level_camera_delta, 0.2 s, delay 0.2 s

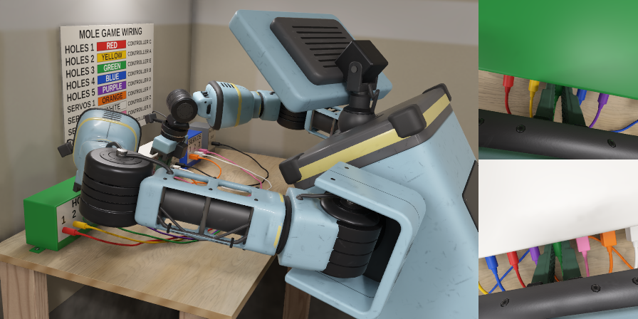R -186 458 1289, -27 96 10, 34 0 94, 11. L -288 458 1007, -23 97 9, 36 -1 93, 12. Base. Camera 506, 2 30 96, 100 -6 0

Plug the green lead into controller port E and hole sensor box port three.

R502499499499500499511 L501500499499500499510 B500500500
